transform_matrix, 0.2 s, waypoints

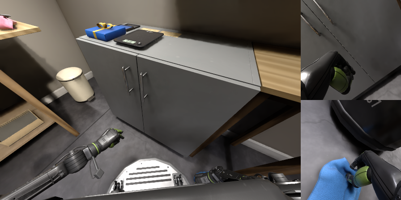R 102 -364 20, 1 -11 -99, -19 98 -11, 0, tips 15 37 123, 16 57 124, 7 45 62, -10 43 56, -22 42 51. L 332 136 407, 37 -35 -86, -63 59 -50, 0, tips 21 -44 80, 18 -47 124, 6 -43 74, -10 -40 66, -22 -38 60. Base. Camera 97 -6 975, 67 -5 -74, -8 -100 0
right matrix: -0.982 -0.189 0.008 0.102 -0.188 0.976 -0.113 -0.364 0.014 -0.112 -0.994 0.020; gripper: 0.000; thumb: 0.015 0.037 0.123; index: 0.016 0.057 0.124; middle: 0.007 0.045 0.062; ring: -0.010 0.043 0.056; little: -0.022 0.042 0.051
left matrix: -0.685 -0.629 0.368 0.332 -0.729 0.591 -0.346 0.136 0.000 -0.505 -0.863 0.407; gripper: 0.000; thumb: 0.021 -0.044 0.080; index: 0.018 -0.047 0.124; middle: 0.006 -0.043 0.074; ring: -0.010 -0.040 0.066; little: -0.022 -0.038 0.060
base: 0.000 0.000 0.000

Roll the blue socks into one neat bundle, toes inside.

right matrix: -0.982 -0.189 0.009 0.102 -0.188 0.976 -0.113 -0.366 0.013 -0.113 -0.994 0.027; gripper: 0.001; thumb: 0.016 0.044 0.121; index: 0.017 0.051 0.122; middle: 0.006 0.045 0.063; little: -0.021 0.041 0.051
left matrix: -0.685 -0.630 0.367 0.332 -0.729 0.591 -0.345 0.136 0.000 -0.504 -0.864 0.408; thumb: 0.021 -0.045 0.081; index: 0.018 -0.048 0.125; middle: 0.006 -0.044 0.074
